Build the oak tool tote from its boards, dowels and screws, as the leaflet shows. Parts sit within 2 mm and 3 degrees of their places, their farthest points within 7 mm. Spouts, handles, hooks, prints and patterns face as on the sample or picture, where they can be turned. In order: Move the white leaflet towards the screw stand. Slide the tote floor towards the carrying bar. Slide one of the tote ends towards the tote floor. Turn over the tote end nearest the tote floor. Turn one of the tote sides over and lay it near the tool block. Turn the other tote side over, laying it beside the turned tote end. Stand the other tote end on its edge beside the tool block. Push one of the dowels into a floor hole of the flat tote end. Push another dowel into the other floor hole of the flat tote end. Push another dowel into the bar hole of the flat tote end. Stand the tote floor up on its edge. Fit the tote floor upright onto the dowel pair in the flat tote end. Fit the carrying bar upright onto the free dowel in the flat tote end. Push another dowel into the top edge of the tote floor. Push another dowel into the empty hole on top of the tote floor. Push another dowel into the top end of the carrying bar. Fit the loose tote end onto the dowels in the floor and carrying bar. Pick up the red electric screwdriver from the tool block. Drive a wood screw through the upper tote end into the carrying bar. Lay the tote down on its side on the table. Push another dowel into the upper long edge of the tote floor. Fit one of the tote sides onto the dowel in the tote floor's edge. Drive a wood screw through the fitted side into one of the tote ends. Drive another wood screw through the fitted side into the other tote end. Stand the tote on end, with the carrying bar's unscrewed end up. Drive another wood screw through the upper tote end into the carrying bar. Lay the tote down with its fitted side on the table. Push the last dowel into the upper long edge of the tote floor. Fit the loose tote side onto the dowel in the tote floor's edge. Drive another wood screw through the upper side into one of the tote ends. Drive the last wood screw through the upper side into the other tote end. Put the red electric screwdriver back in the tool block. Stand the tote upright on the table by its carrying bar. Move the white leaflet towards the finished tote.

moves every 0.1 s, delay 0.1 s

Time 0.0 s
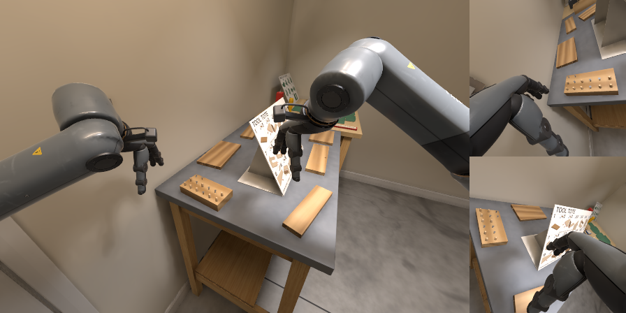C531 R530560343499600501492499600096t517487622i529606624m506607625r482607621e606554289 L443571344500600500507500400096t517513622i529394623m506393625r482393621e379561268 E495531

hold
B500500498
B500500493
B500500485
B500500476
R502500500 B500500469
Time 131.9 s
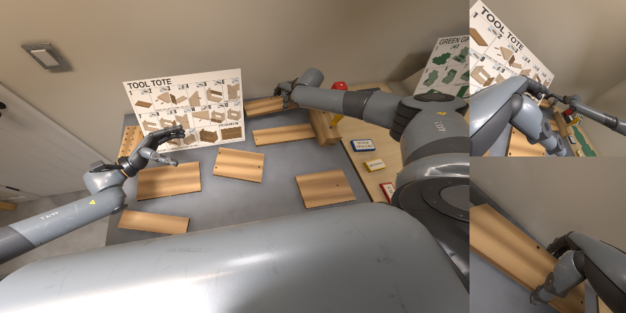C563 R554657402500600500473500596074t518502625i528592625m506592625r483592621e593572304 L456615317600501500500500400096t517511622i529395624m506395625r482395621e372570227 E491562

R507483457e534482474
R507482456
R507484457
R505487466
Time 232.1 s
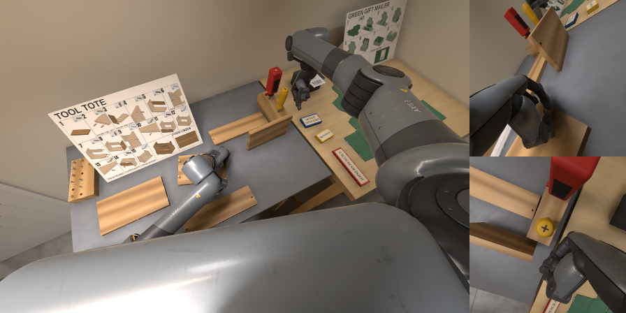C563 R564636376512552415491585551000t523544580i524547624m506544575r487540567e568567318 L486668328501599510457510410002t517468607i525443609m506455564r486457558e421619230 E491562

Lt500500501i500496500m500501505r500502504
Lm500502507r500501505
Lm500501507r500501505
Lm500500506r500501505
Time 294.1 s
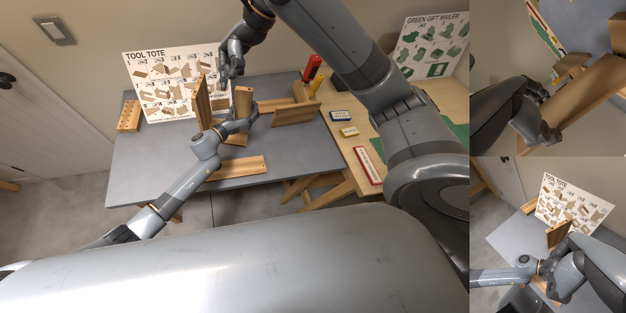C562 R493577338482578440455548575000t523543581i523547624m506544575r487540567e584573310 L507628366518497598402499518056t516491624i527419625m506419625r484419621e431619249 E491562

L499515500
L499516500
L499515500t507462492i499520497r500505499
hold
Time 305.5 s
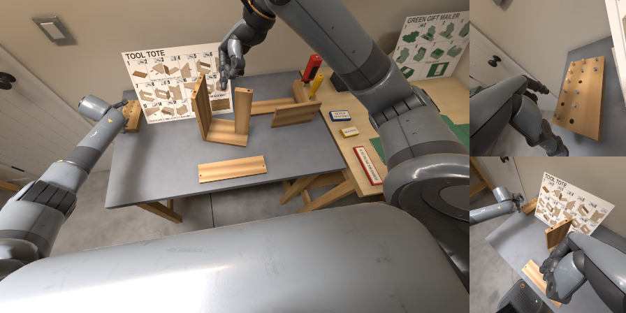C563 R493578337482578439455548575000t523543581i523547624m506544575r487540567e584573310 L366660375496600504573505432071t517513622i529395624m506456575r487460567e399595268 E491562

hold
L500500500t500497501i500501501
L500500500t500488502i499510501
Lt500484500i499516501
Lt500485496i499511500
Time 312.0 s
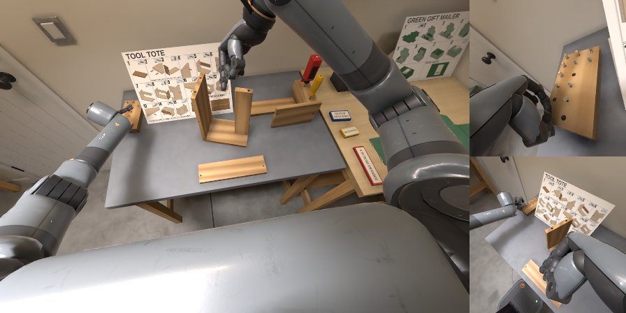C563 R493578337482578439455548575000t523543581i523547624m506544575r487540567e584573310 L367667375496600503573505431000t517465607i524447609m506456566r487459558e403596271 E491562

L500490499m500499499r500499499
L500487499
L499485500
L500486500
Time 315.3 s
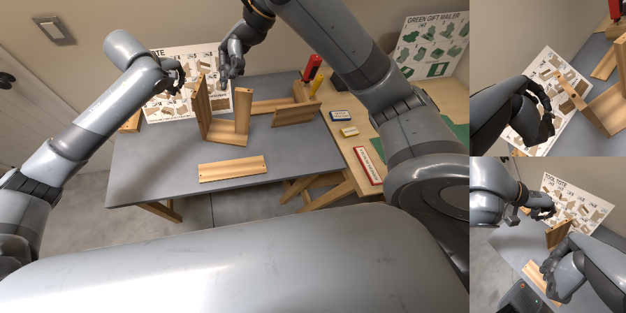C563 R493577337482578439455548575000t523543581i523547624m506544575r487540567e584573310 L454607369501600505477505403000t517465607i524447609m506455563r486457557e396587273 E491562

L526485499500509500500
L515492499
hold
hold
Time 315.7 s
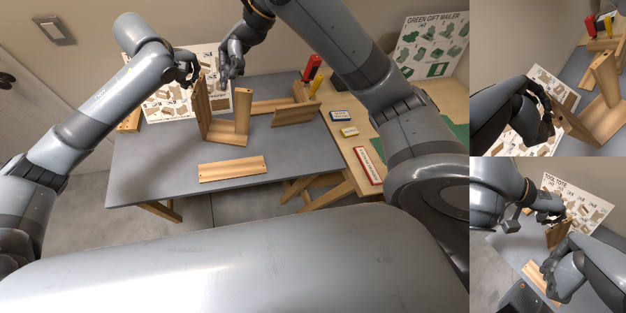C563 R493578337482578439455548575000t523543581i523547624m506544575r487540567e584573310 L464601368502600505464505407000t517465607i524447609m506455563r486457557e399584278 E491562

L499499500
hold
hold
hold
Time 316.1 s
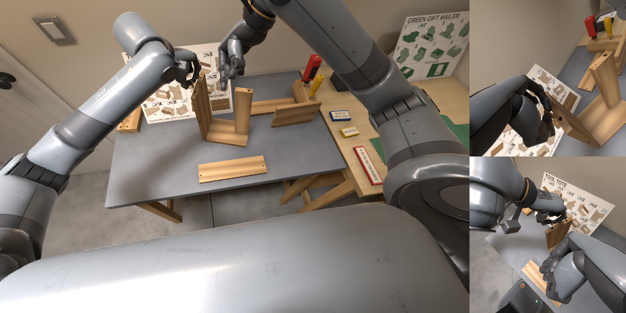C562 R493577337482578439455548575000t523543581i523547624m506544575r487540567e584573310 L465601368502600505465505407000t517465607i524447609m506455563r486457557e399584279 E491562

hold
L500499500
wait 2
L500500500
L501501499501501500500
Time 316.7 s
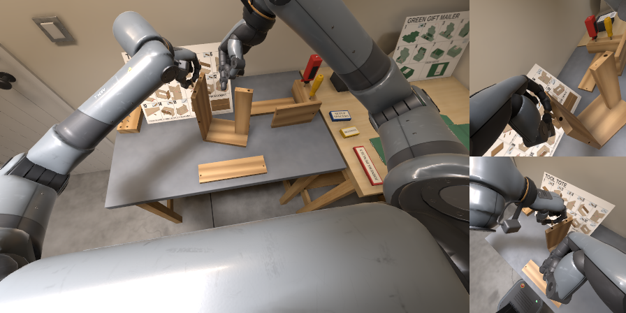C562 R493577337482578439455548575000t523543581i523547624m506544575r487540567e584573310 L465601368502600505465505407000t517465607i524447609m506455563r486457557e399584279 E491562

L502503497502501500500
L503505496503500501500
L503505496504500501500
L503505497
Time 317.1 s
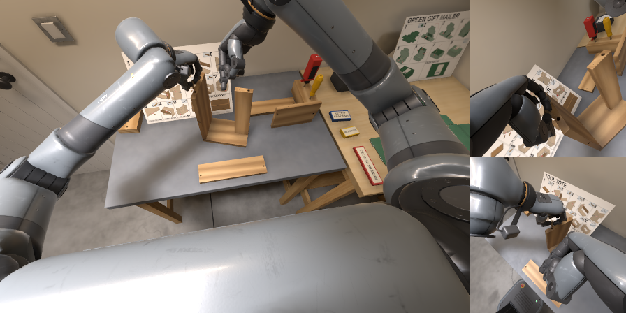C563 R493577337482578439455548575000t523543581i523547624m506544575r487540567e584573310 L465602367501600508464508407000t517465607i524447609m506455563r486457557e399585277 E491562

L501505498
L500505500
L500504501
L500503502
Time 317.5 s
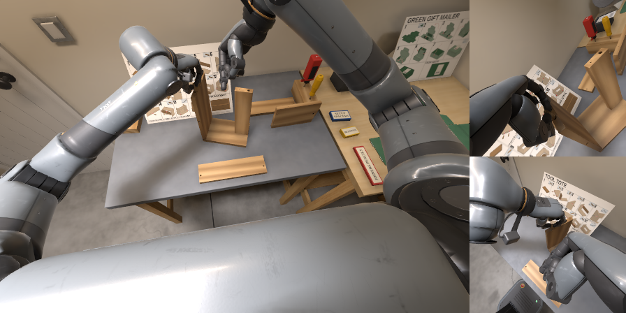C562 R493577337482578439455548575000t523543581i523547624m506544575r487540567e584573310 L466604366501599510464510407000t517465607i524447609m506455563r486457557e398587276 E491562

L499503502
L500503501
L500504499
L500503499
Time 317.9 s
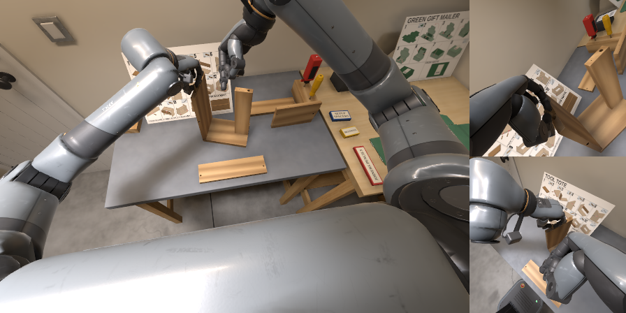C562 R493577337482578439455548575000t523543581i523547624m506544575r487540567e584573310 L466605367501600510464510407000t517465607i524447609m506455563r486457557e399587276 E491562

hold
Lt501495498i499506496
Lt501494498i499507496
Lt502493497i500508495
Lt501496499i500504498
Lt501500500i500501500
Lt500501500i500499500
Lt500502500i500498500
Lt500503500i500498500
Lt500503500i500497500
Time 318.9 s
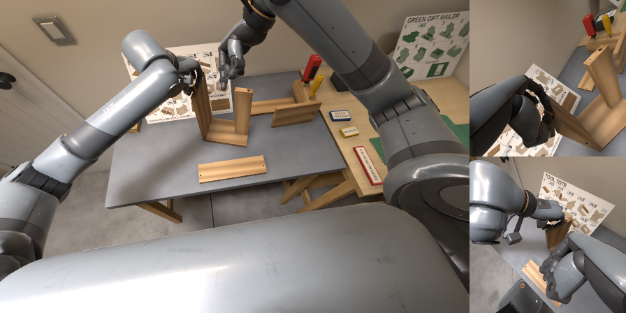C562 R493577337482578439455548575000t523543581i523547624m506544575r487540567e584573310 L466606367501600510464510407000t517467607i525446609m506455563r486457557e399588276 E491562

Lt500504500i500496500
Lt500501500i500495499m500501505r500502504
Lt500499500m500502507r500503506
Lm500501508r500502507
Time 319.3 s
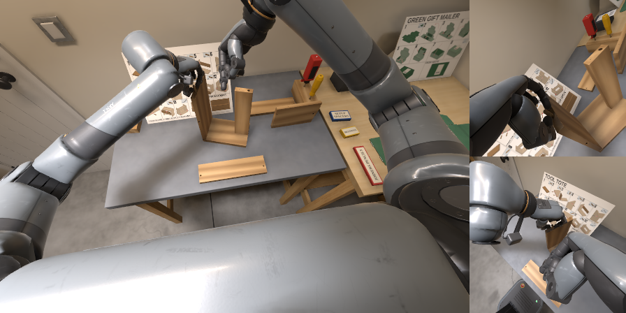C562 R493577337482578439455548575000t523543581i523547624m506544575r487540567e584573310 L466606367501600510464510407005t517470607i525441609m506455564r487458557e399588276 E491562

Lm500500506r500501506
Lm500499504r500500504
hold
Lm500500502
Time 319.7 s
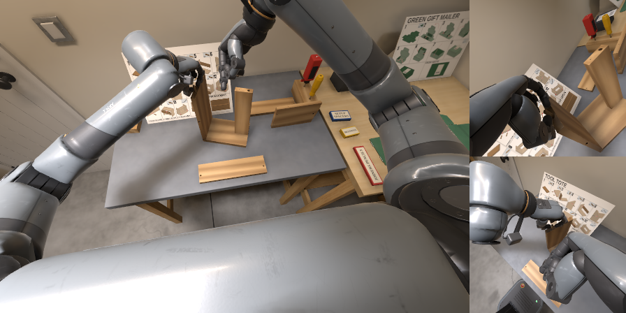C563 R493577337482578439455548575000t523543581i523547624m506544575r487540567e584573310 L466606367501600510464510407004t517469607i525439608m506456574r487460566e399588276 E491562

Lm500500501
L500495499
L500486499500499501500
L499483497499499501500
L496488494496500501500
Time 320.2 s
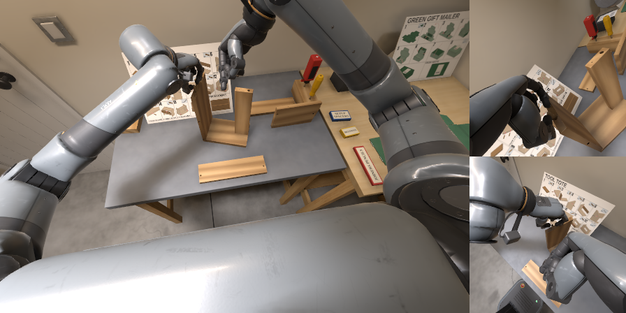C563 R493577337482578439455548575000t523543581i523547624m506544575r487540567e584573310 L466602367501600510464509407004t517469607i525439608m506456575r487460566e399587276 E491562

L494495492494500500500
L494498491493500500500
L495501493495501500500
L498504497
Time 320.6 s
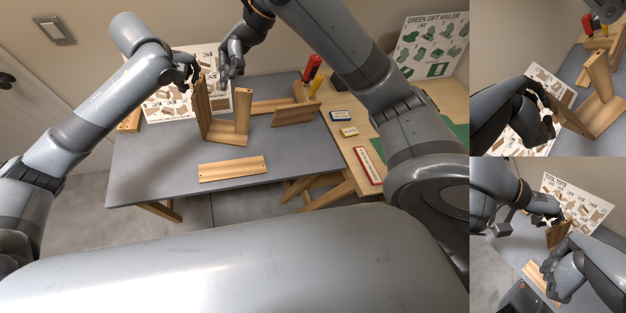C562 R493577337482578439455548575000t523543581i523547624m506544575r487540567e584573310 L464600363500600502464502407004t517469607i525439608m506456575r487460566e397585277 E491562

L500508499499500501500
L500509500
L500506500
Li500499501
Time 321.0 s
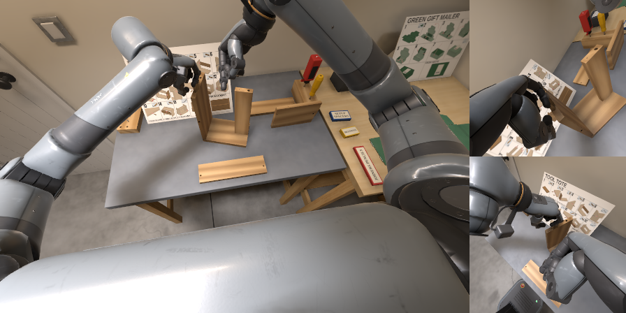C562 R493577337482578439455548575000t523543581i523547624m506544575r487540567e584573310 L463603363499600501464500407004t517469607i525440608m506456575r487460566e397585277 E491562

hold
hold
L500507500i500499502
L500512500
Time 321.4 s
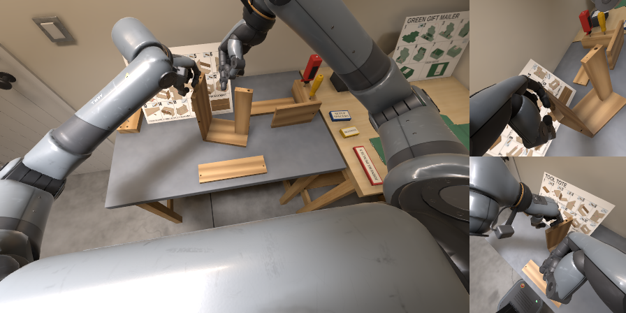C562 R493577338482578440455548575000t523543581i523547624m506544575r487540567e584573310 L463603363499600501464500407004t517469607i525440608m506456575r487460566e397585277 E491562

L500515501i500498502
L499516500
L499518500
L499520500i500496503
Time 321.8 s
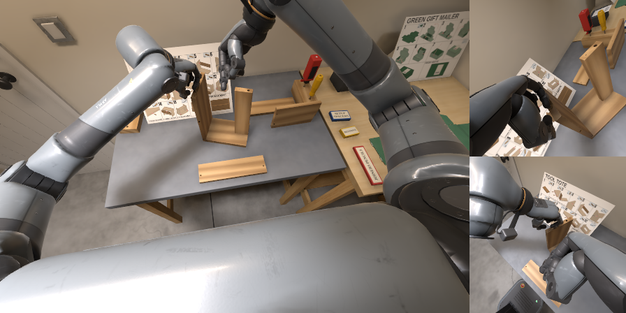C562 R493577338482578440455548575000t523543581i523547624m506544575r487540567e584573310 L463606363500600502464502407004t517469607i525441607m506456575r487460566e397587276 E491562

L499522501i500496504
L499523500i500494506
hold
L498520499i501491509
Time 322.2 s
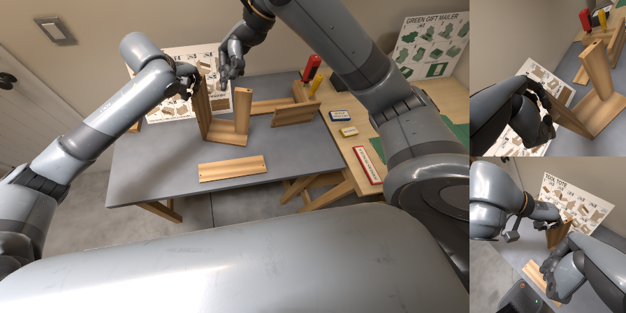C562 R493577338482578440455548575000t523543581i523547624m506544575r487540567e584573311 L463609365501600503464503407002t517468607i525443604m506456575r487460566e398588276 E491562

L498520500i501490509
Li501489510
L498518499i501488511
L498511499i501487511
L498503499i501486511
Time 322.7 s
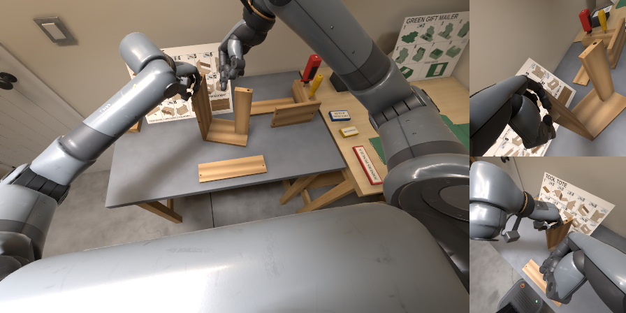C562 R493577338482578440455548575000t523543581i523547624m506544575r487540567e584573311 L463608365501600504464504407003t517468607i525442605m506456575r487460566e397588276 E491562

L499495500
L499487501
L500481501
L501480500i500504496
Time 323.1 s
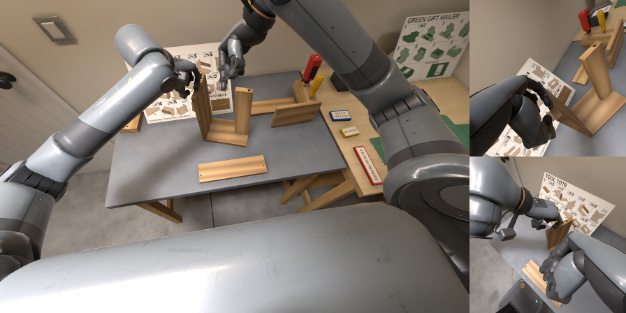C562 R493577337482578440455548575000t523543581i523547624m506544575r487540567e584573310 L463605363500600501464501407009t517468607i526431616m506456575r487460566e398586276 E491562

L501486499500500500500i499509493
hold
Li500504497
L499501500
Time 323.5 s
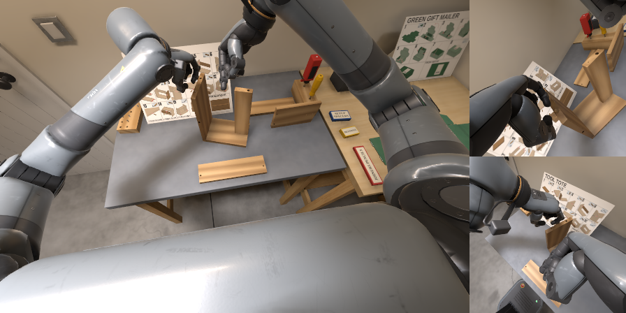C562 R493577338482578440455548575000t523543581i523547624m506544575r487540567e584573310 L463599363500600501464500407006t517469607i525437610m506456575r487460566e397584278 E491562

B501500500
B508500500
B520500500
B534500500
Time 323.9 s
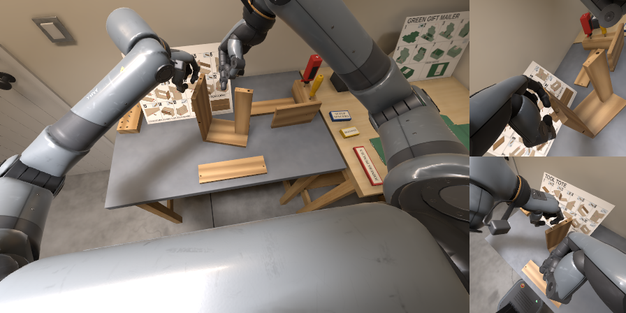C562 R493577338482578440455548575000t523543581i523547624m506544575r487540567e584573310 L463599363500600501464500407005t517468607i525438609m506456575r487460566e397584278 E491562

B545500501
B552500501
B553500501
B549500501
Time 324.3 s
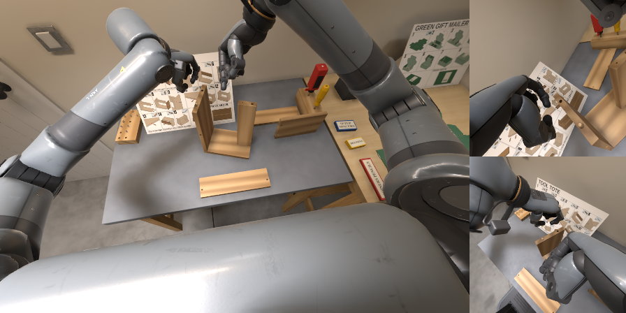C562 R493577338482578440455548575000t523543581i523547624m506544575r487540567e584573310 L463599363500600501464500407005t517468607i525438609m506456575r487460566e397584278 E491562

B541500501
B529500500
B514500500
hold
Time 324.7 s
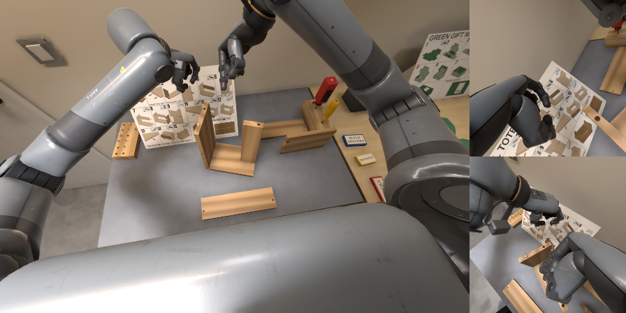C563 R493578337482577439455549575000t523543581i523547624m506544575r487540567e584573308 L463600362500600500464500407005t517468607i525438609m506456575r487460566e398584276 E491562

hold
hold
hold
hold
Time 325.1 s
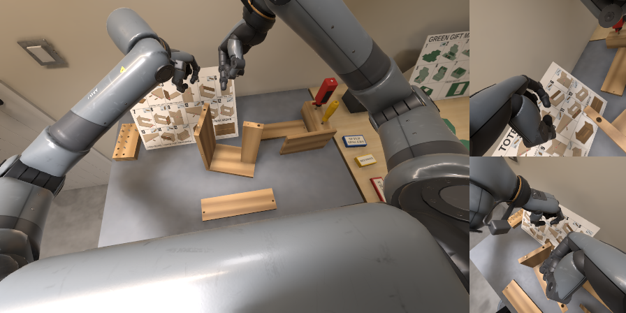C562 R493577338482578440455548575000t523543581i523547624m506544575r487540567e584573311 L463599363500600501464500407005t517468607i525438609m506456575r487460566e397584278 E491562

hold
hold
hold
L487496496501504501500t500502501i500499500
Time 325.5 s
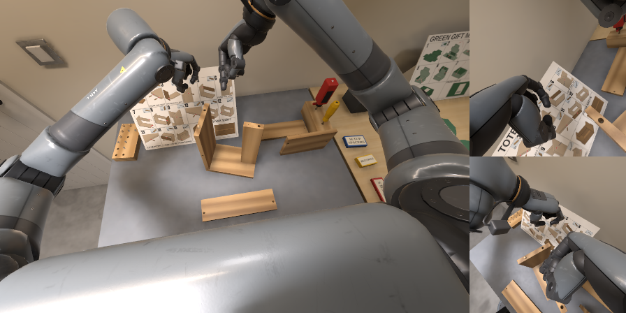C563 R493578337482577439455548575000t523543581i523547624m506544575r487540567e584573309 L463600362500600500464500407005t517468607i525438609m506456575r487460566e397584277 E491562

L472493495501509503500
L459492495501512504500i500499500
L451490494501514505500i500499500
L448490493501515505500
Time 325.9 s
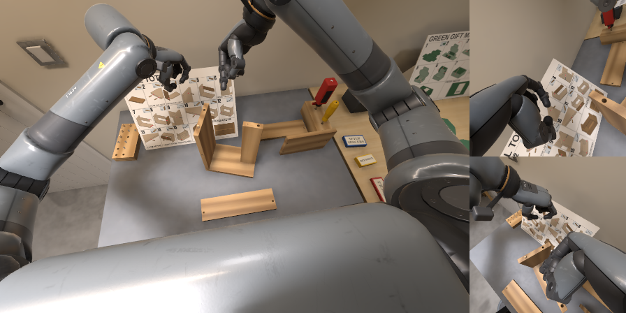C562 R493577337482578439455548575000t523543581i523547624m506544575r487540567e584573310 L453597361496600502454500411007t517470608i525437609m506456575r487460566e391581273 E491562

L450490493502515505500
L450497493502512504500
L450506495501509503500
L453518498500504501500
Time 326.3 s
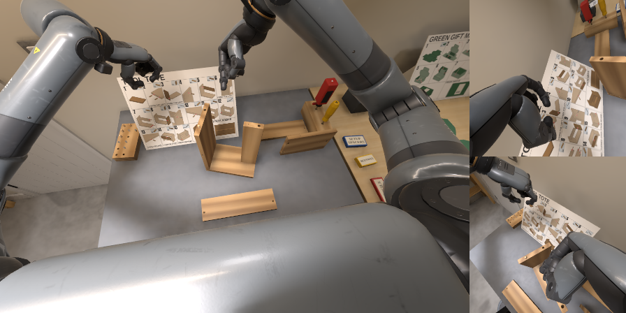C562 R493577338482577439455548575000t523543581i523547624m506544575r487540567e584573310 L431594359489599507437498423008t517470608i525437609m506456575r487460566e382576263 E491562

L456528500500499499500
L459535500500495498500
L462537500500494497500
L463538500499494497500
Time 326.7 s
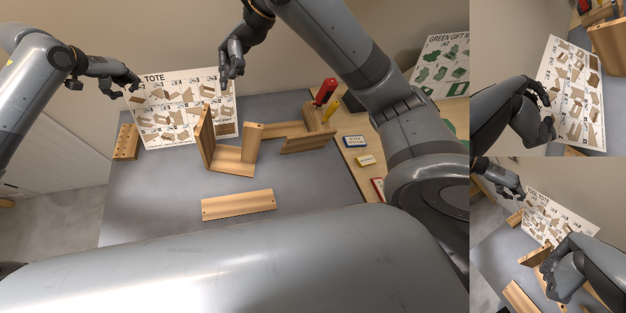C563 R493578337482577439455548575000t523543581i523547624m506544575r487540567e584573310 L412605358490599507436499423008t517470608i525437609m506456575r487460566e379577254 E491562

L463537501499494496500
L463537501500494496500
L464538501500494497500
L463539501500494497500
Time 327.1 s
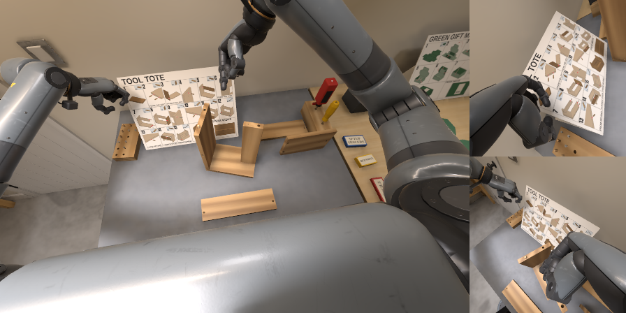C562 R493577337482578440455548575000t523543581i523547624m506544575r487540567e584573310 L396621359496600505443502418008t517470608i525437609m506456575r487460566e379581250 E491562

L463538501500494497500
L465538500500494497500
L467539501500494497500
L477543501500496498500
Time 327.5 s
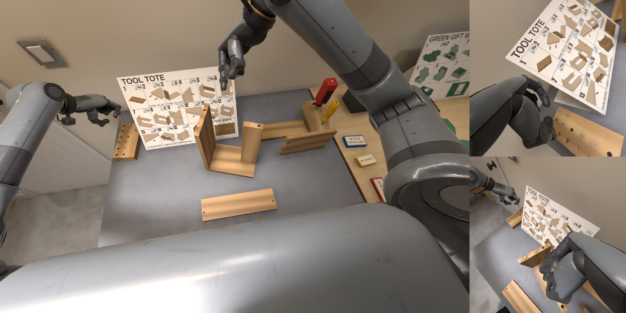C562 R493577337482578440455548575000t523543581i523547624m506544575r487540567e584573310 L380637360501600505451504413008t517470608i525437609m506456575r487460566e382585251 E491562

L487545502
L496539501500499501500
L500528501
L501515500
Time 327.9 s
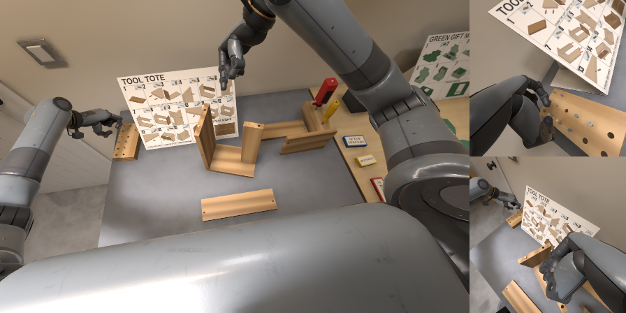C563 R493578337482578440455548575000t523543581i523547624m506544575r487540567e584573310 L374655361503600504454505411008t517470608i525437609m506456575r487460566e388590257 E491562

hold
hold
hold
L497508501
